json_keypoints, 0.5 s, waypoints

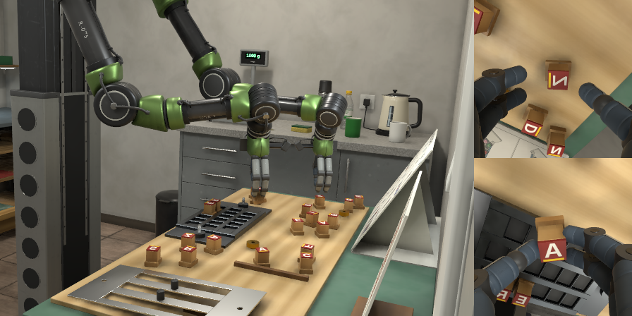R 505 29 108, 7 -4 -100, 52 -85 7, 19, tips 0 -19 145, 12 17 146, -12 17 147. L 610 277 84, 1 -4 -100, -46 89 -4, 48, tips 0 33 145, 12 -32 147, -12 -32 147. Base. Camera 937 -1173 442, -37 91 -19, 92 39 5
{"right": {"points": [496.7, 33.6, 227.8, 494.6, 45.6, 106.9, 514.9, 12.5, 109.5], "thumb": [0.0, -18.8, 144.7], "index": [11.5, 17.3, 146.4], "middle": [-11.5, 17.1, 146.5]}, "left": {"points": [608.5, 280.9, 203.8, 593.9, 307.1, 82.6, 625.1, 246.2, 85.1], "thumb": [0.0, 33.2, 145.2], "index": [11.5, -32.3, 146.9], "middle": [-11.5, -32.3, 146.8]}, "base": [0.0, 0.0, 0.000]}

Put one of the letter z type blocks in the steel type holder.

{"right": {"points": [497.3, 73.9, 213.5, 472.4, 81.9, 95.8, 472.5, 57.4, 96.6], "thumb": [0.0, -7.1, 140.4], "index": [11.5, 7.3, 143.3], "middle": [-11.5, 6.2, 142.7]}, "left": {"points": [611.7, 287.5, 203.1, 595.6, 313.3, 82.0, 630.5, 253.8, 84.3], "thumb": [0.0, 33.3, 145.1], "index": [11.5, -32.8, 146.8], "middle": [-11.5, -32.8, 146.7]}, "base": [-0.3, 0.0, 0.000]}
